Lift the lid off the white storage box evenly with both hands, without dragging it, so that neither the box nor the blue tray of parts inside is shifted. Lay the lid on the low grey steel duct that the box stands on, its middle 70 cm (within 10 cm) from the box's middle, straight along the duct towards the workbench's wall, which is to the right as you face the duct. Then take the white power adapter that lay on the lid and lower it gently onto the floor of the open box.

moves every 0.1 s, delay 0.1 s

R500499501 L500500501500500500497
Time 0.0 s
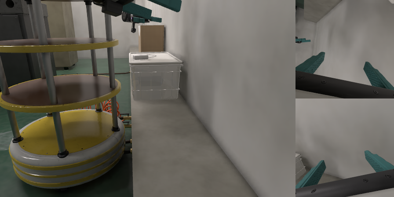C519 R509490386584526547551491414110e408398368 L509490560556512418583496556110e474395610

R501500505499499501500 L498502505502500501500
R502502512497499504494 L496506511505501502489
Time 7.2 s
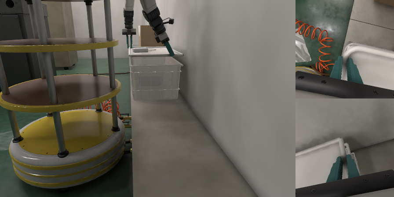C519 R538539558548585523506523403014e477426479 L466540676500600500600500507014e474413610

R500498462 L504498464500501500500
R499497452500501500500 L505497455
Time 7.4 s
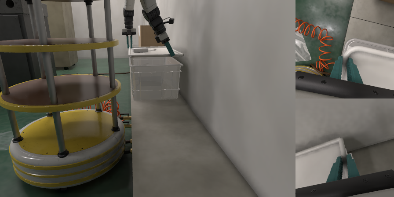C519 R539538551549584523506523403014e478425471 L467540670500600501600500506014e478408608

R499496447 L505496450499501500500
R499497446500501500500 L505496448498501500500
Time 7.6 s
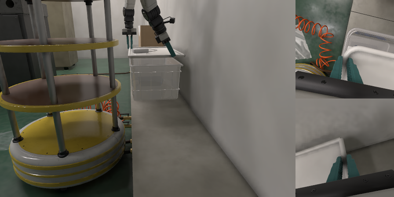C519 R538538540549584522506523403014e479423461 L468539660500600501600500505014e481400606

R500497446500502500500 L506497449498501500500
R499498446 L506497449498501500500
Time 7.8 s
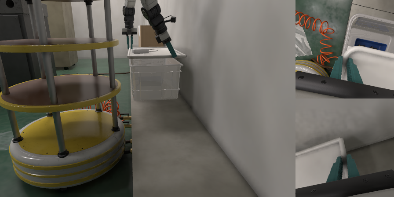C519 R538537528549584522505523403014e479421450 L469538648500600502600500504014e482393605

R499498446500502500500 L505497449498501500500
R498498447500502500500 L505498449498501499500
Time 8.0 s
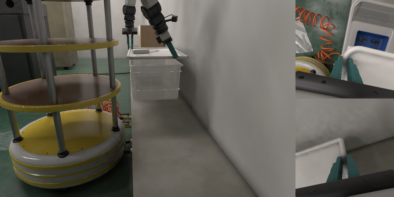C519 R538537516549584522504523403014e477419440 L470538637499600502600501503014e481388605

R498497447499502500500 L505500449498501499500
R497498449500502500500 L504500450497502499500
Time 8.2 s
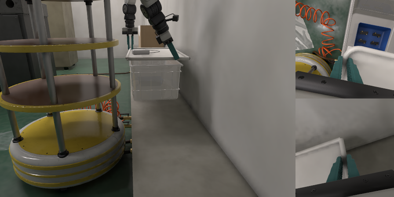C519 R537536504549584521502523403014e475418431 L471538626499600502600501502014e473383608

R497499450500502500500 L504499451e440498521
R497499450500502499500 L505499451497501499500e455506515
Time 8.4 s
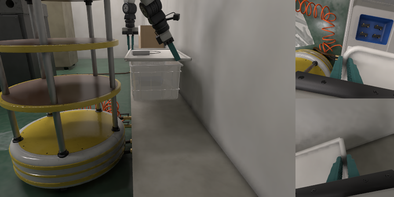C519 R536536493549585520501523403014e472416423 L472537616499600501600501501014e459383613

R497499447500503500500 L507499450498502498500e482508507
R496500446500503500500 L507500449498502498500e503508501
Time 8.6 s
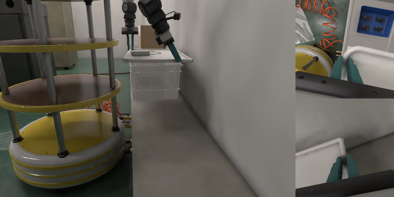C519 R536536481550584519500523403014e468415415 L473537605499600501600501499014e453385615

R496499447 L507500450498502499500e514509499
R494500448500503500500 L505500450498502500500e520511498
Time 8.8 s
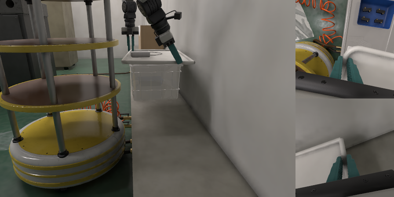C519 R535536469550584519498523403014e463413408 L474537594500600501600500497014e456387615

R494500448 L505500450497502500500e525513496
R493501448500503500500 L506501451497503500500e524517496
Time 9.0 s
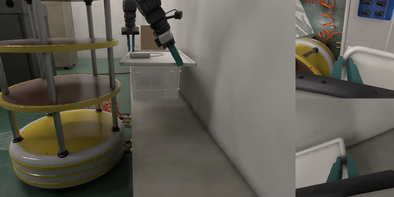C519 R533536457550585518496523403014e459412401 L475537583500600501600500496014e461390614

R493501448500503500500 L506502450498503500500
R492501448500503499500 L505501451498503500500
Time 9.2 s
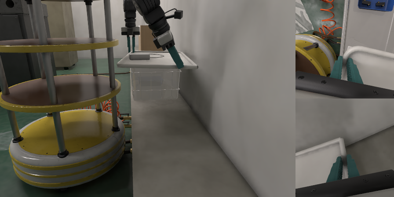C519 R532536445551585516494523403014e454411396 L476538572500600501600500494014e465395613

R492501448500503500500 L505501451498503500500
R492501448500503500500 L505502451498503500500e524533493
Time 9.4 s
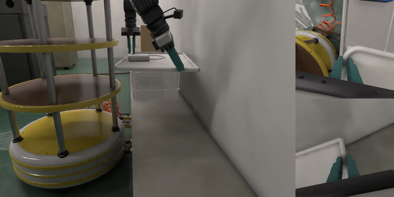C519 R530537433551584515491523403014e449410391 L477538562500600501600500491014e470401612

R493502448500503500500 L505503451498503500500e526536490
R492503448499503500500 L505504451497503500500e528538486
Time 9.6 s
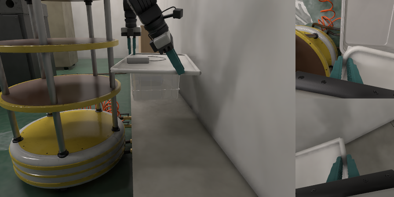C519 R528537421551585514489523403014e445409387 L478538551500600501599500489014e476408610

R493504449499503499500 L506507452497503500500e529539482
R494514458498503499500 L504520460497502500500e523545482
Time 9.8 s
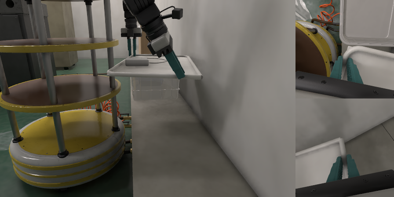C519 R526538409552585513487522403014e441409384 L479539540500600500599500487014e482417606

R496526469497502500500 L503536469496501500500e512549484
R499534483497501500500 L502547482495501500500e502546488
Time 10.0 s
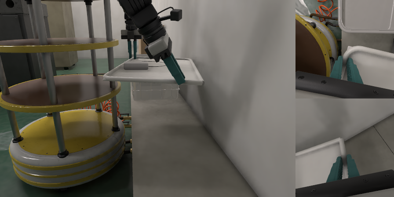C519 R525542400552585511486521403014e440414383 L480545532500600499599500485014e485428602

R500537494496501500500 L501551491495500500500e494541491
R500538499496500500500 L500552496495500500500e491539492
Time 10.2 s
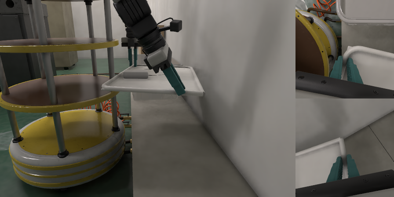C519 R525550397552585509485519403014e440422385 L480557528500600496599500485014e484436600

R501538500496500500500 L501552497495500500500e491538490
R501538500497500501500 L501552497496500500500e492537487
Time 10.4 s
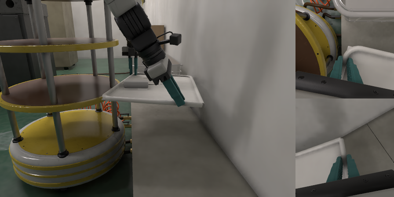C519 R525559396551586506485516402014e441429387 L480568527499600493599500485014e483444598

R500538500497500501500 L500552497496499500500e492537485
R500537501496500500500 L500552497496499500500e492536483
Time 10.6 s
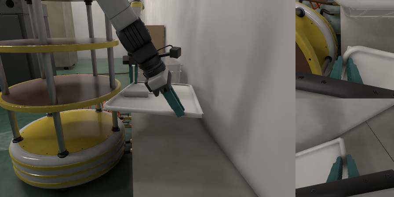C519 R525567395551586504485513402014e442437391 L481580526498599490599500484014e481452595

R501536501496500500500 L501550497497499500500e493534481
R501531501497500500500 L501541497498499500500e495529482
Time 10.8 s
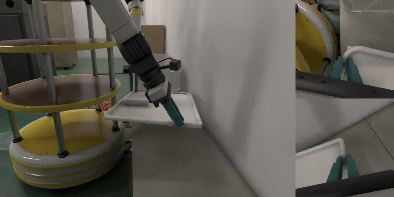C519 R525576395551586501485511402014e443445395 L480592526498599486599500484014e480459591

R500524501498500500500 L501531499499500499500e496522485
R500519501 L500522500e497517488
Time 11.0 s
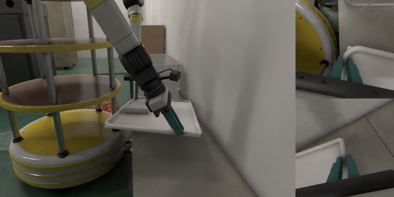C519 R525582394551586500485509402014e443451398 L481601525498599485599500484014e479464587

R500516502 L500517501500499500500e497513490
R500513502 L500513501e498511492
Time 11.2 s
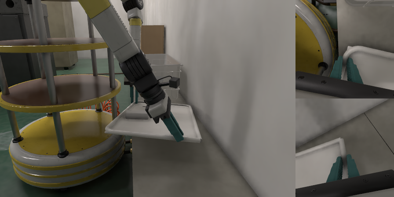C519 R525586394551586500485509402014e443455401 L481605525498599484599500485014e479467585

R500510502499500500500 L500511501e498509493
R500506501 L499507500e501506494
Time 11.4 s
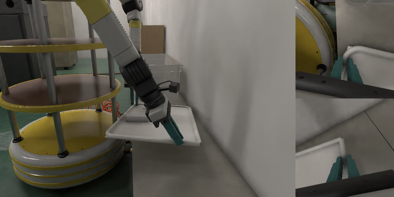C519 R525589394551586500485509402014e442457403 L481608525498599485599499484014e478469584

Le503502496
R501500502
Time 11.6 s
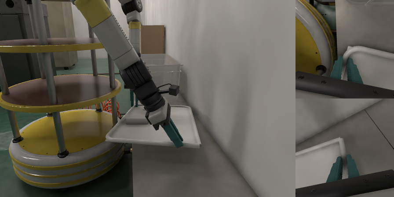C519 R525590394551586500485509402014e443458404 L481609525498599485599500485014e478469584

hold
L500503500500500500518
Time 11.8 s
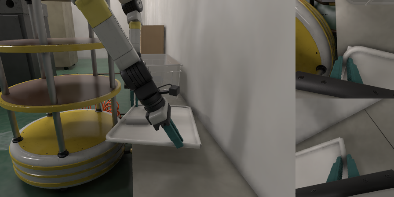C519 R525590394551586500485508401014e443458404 L481609525498599485599500485014e478469584

hold
hold
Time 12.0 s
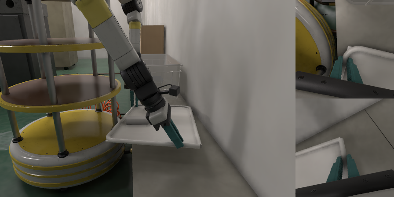C519 R525590394551586500485508401014e443458404 L481609525498599485599499485014e478469584

hold
hold
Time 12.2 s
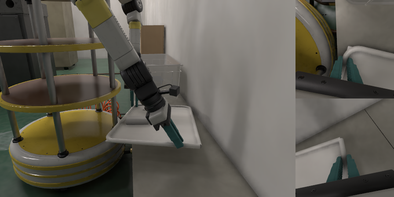C519 R525590394551586499485508401014e443458404 L481609525498599485599500485024e478469584

hold
L500502500
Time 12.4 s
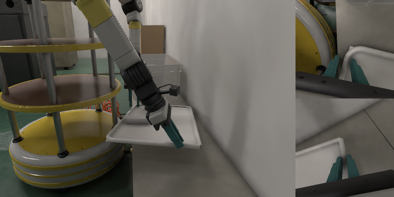C519 R525590394550586499484508402014e443458404 L481609525498599485599499485032e478469584

L500497500
L501490499
L506480492e508489504
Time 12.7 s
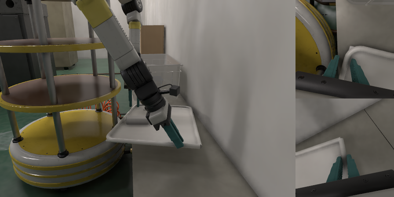C519 R525590395550586499485508402014e443458404 L481608525498599485599499485032e479468585

L512473482e513488501
L517473467499500500500e518493492
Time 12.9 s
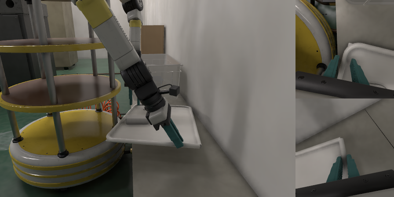C519 R525590395550586499485508402014e443458404 L482603522498599485599499485032e481465585

L519477454
L512482445498500499500e531503470
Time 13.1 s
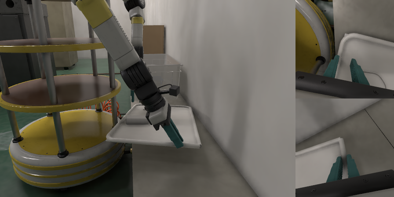C519 R525590395550586499485508402014e443458404 L486597514498599485599499485032e486464581

L504485442498500498500e540500459
L498487441498500498500e543498449
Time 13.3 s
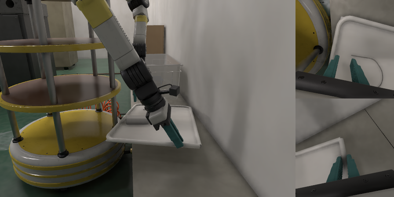C519 R525590395550586499485508402014e443458404 L488593501499599483599498485032e494465573

L494489440498500498500e541497442
L490490441497500498500e536497437
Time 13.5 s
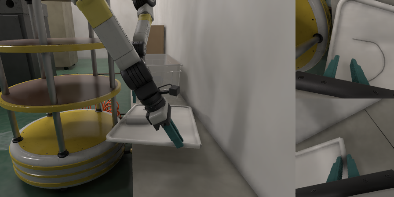C519 R525590395550586499485508402014e443458404 L487590488501598482599497485032e503464560

L487489441497500499500e532495433
L484490443497500498500e525495429
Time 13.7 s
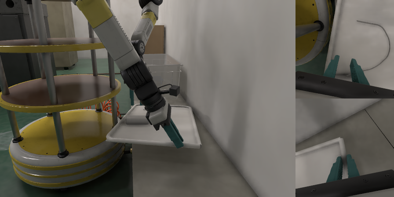C519 R525590395550586499485508402014e443458404 L485588475502598480599495485032e510463545

L479492444497499498500e518495426
L474493446496499498500e510496425
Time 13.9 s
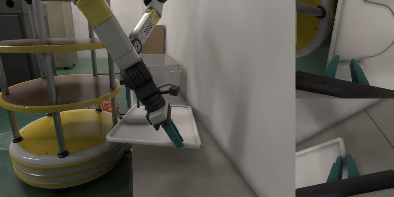C519 R525590395550586499485508402014e443458404 L481586462503598478599493485032e514462529

L471495448496500497500e502497424
L472503454496500497500e493499428
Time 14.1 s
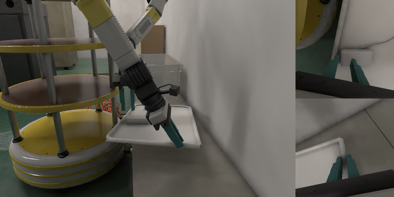C519 R525590395550586499485508402014e443458404 L475585450505597475599491486032e515461512

L477513463497500498500e486502435
L486519476498500499500e484504452
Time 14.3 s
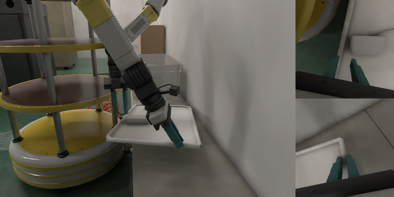C519 R525590395550586499485508402014e443458404 L468587440507596473598489486032e511462498

L496521489e487504470
L500518497e490503481
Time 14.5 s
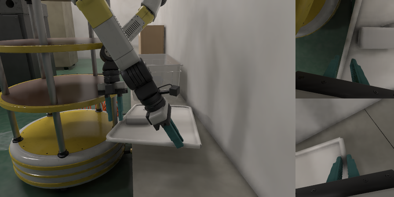C519 R525590395550586499485508402014e443458404 L466591436508596472598488486032e508463491

L501512498500500500468e493502487
L501506499e496501492
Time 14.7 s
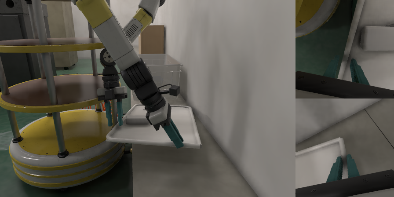C519 R525590395550586499485508402014e443458404 L466595435508596472598488486032e507463488

Le498500497
L500500500
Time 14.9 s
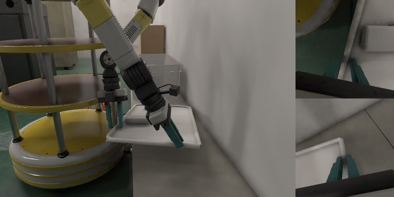C519 R525590395550586499485508402014e443458404 L467596435508596472598488486029e507463487

hold
hold
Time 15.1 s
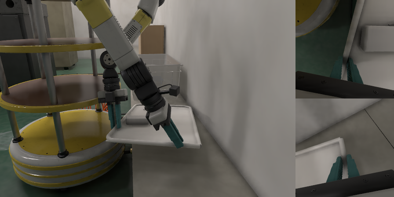C519 R525590395551586499485508401014e443458404 L467596435508596472598488486014e506463487

L499500501
hold
hold
R500499501500500500518
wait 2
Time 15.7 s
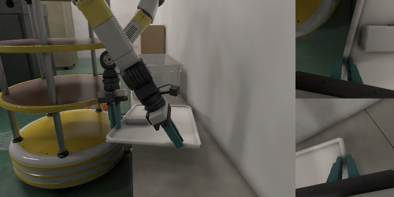C519 R525591395550586499485508401014e443458404 L467596435508596472598488486014e506463487

hold
hold
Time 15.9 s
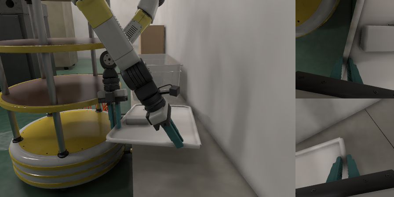C519 R525590395551586499485508401032e443458404 L466596435508596473598488486014e506463487

hold
R498498501 L501499500
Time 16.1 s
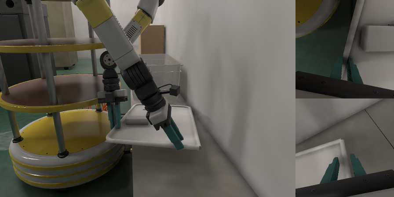C519 R525590395551586499485508401032e443458404 L466596435508596473598488486014e506463487

R496494500 L501500500
R493488500 L501503500500500500500
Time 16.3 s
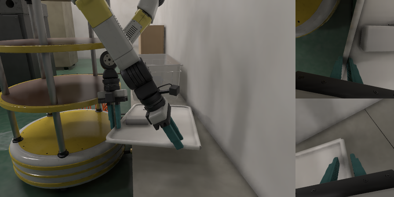C519 R525589395551586499485508401032e443457402 L467597435508596473598488486014e506463487

R488480500 L502505499501500500500
R485475497 L504506497501499500500e495500491
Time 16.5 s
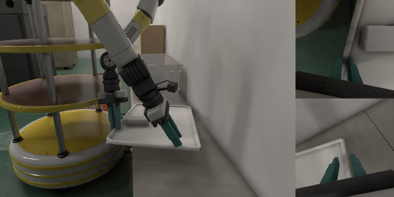C519 R522585395551586499485508401032e440452397 L467598434508596474598488486014e505464485

R485472491 L508506495501497500500e494497484
R486471485 L511506492501495499500e493495481
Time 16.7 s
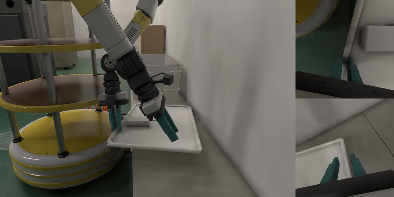C519 R519579393551586499485508401032e437446390 L468600433508597476599489488014e504463482

R486471479 L515505490501493499500e493498485
R486471476 L516506489501492500500e493500488
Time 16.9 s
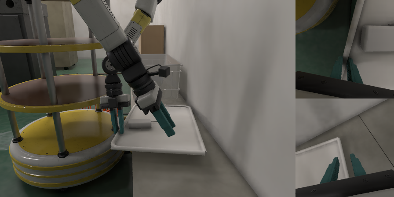C519 R516573388551586499485508401032e434440385 L472601431510597477599488492014e502462478

R486471474 L516508489502492500500e491502488
R485472474 L515510489502493499500
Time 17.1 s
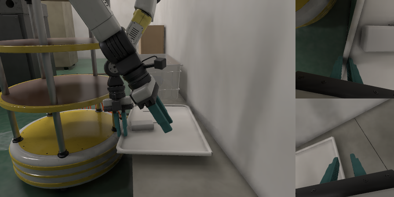C519 R513566382551586499485508401032e431433381 L475603428511597480599489498014e500462475

R485473475 L516511491503493499500
R487476478 L514511492503494500500e482499476
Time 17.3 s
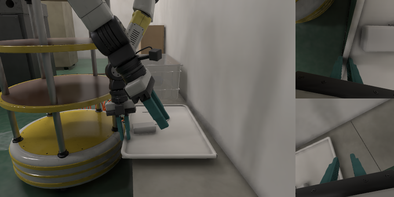C519 R509560377551586499485508401032e427427377 L479606426512598483599488503014e498463473

R490481483 L510510494503496500500e479496470
R494486490 L506508496502497499500e477495470
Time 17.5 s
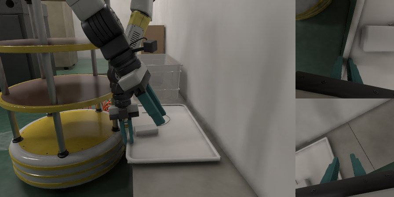C519 R507556372551586499485508401032e425423375 L481609424512598486599489506014e493462466

R498490497 L503507499502498499500e475495470
R499493499 L502505499502499499518e476495474
